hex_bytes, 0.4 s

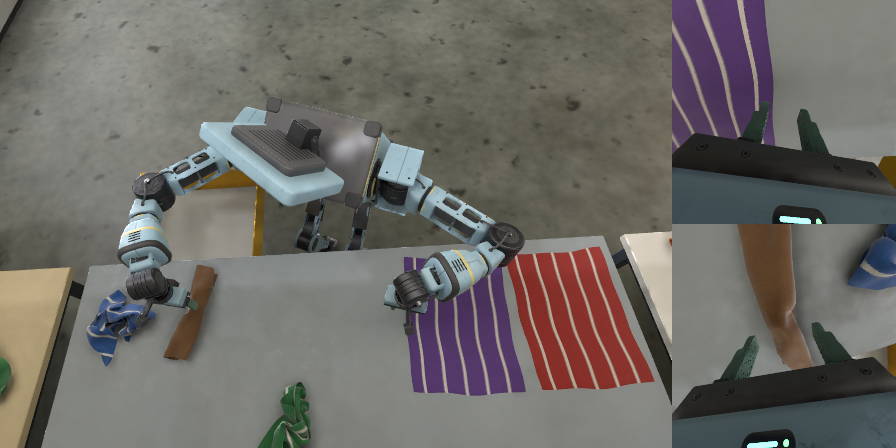R -527 1093 287, 0 100 0, -99 0 17, 75. L 139 1092 266, 1 100 1, -97 0 26, 40. Base. Camera 2000, -4 89 45, 100 5 0

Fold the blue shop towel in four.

8ABBB47D08097FE8456DB800800800800800800A30800800800
